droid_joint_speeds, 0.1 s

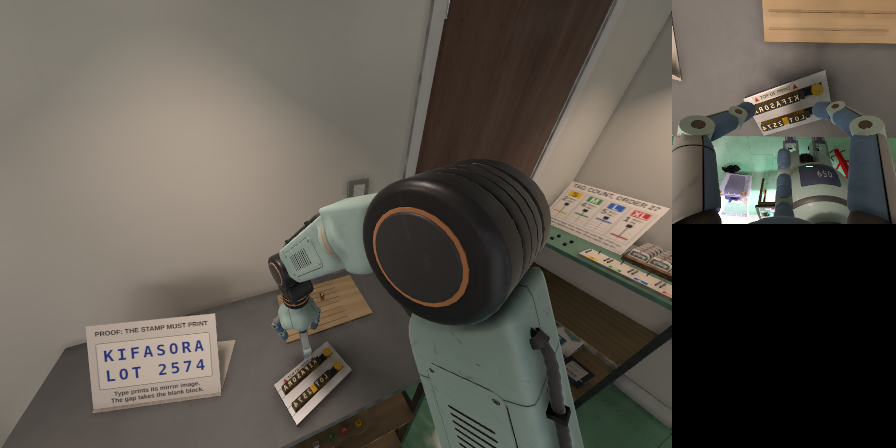R joints -18 17 113 -2 45 139, 411 138 161, 0 0 -100, -49 -87 0, 73, tips 0 -45 147, 39 22 147, -39 22 147. Torso joints 301. Base. Camera 54 178 726, 80 -31 -52, -36 -93 0

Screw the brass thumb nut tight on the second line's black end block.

done
